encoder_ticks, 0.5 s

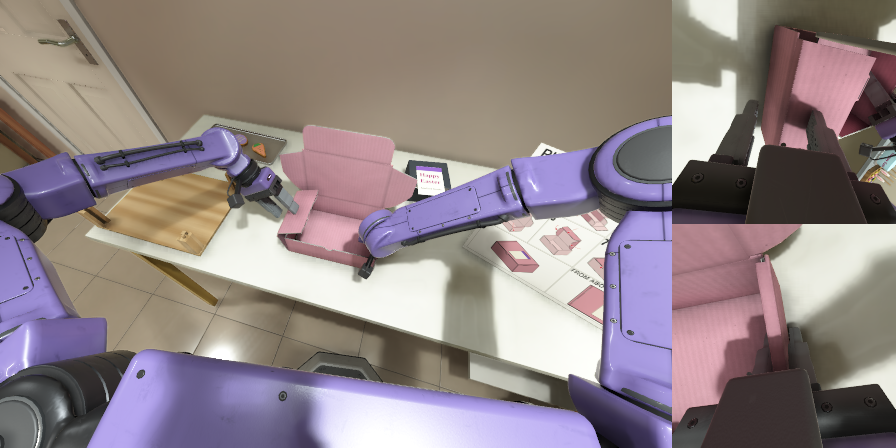R joints 116 12 44 114 -98 -63 136, 481 -63 24, 48 -7 -87, -14 -99 0, 13. L joints 105 57 60 98 -31 -69 34, 501 194 85, -7 -54 -84, -11 -83 54, 54. Torso joints 715. Base. Head 7 56. Camera 119 9 619, 55 7 -83, 12 -99 0
3368,2189,2549,3351,938,1331,3592,13,3244,2700,2725,3161,1690,1266,2436,54,715,0,0,2048,2130,2689

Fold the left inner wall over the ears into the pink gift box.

3364,2182,2546,3349,926,1326,3608,6,3317,2571,2665,3212,1539,1298,2641,56,713,0,0,2048,2130,2689
